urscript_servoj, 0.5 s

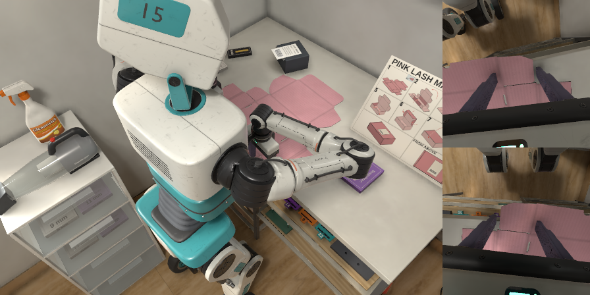R joints 71 23 -97 121 67 -86 109, 296 -38 14, 1 3 -100, 16 99 3, 90. L joints 64 66 -86 124 71 -78 50, 345 266 14, 0 -3 -100, 16 99 -3, 90. Torso joints 368. Base. Camera -260 -551 1081, 37 50 -78, 72 -69 -9
servoj([1.2335, 0.3979, -1.6843, 2.1064, 1.1699, -1.4999, 1.9000]) # right
rq_move(77) # right
servoj([1.1247, 1.1544, -1.5023, 2.1640, 1.2455, -1.3698, 0.8653]) # left
rq_move(76) # left
set_torso([0.368])
set_base([0.000, 0.000, 0.0000])

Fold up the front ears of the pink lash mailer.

servoj([1.2400, 0.3133, -1.6821, 2.0376, 1.1997, -1.5463, 1.9145]) # right
rq_move(76) # right
servoj([1.1344, 1.0913, -1.5081, 2.1796, 1.2151, -1.4340, 0.9449]) # left
set_base([0.000, 0.000, -0.0001])
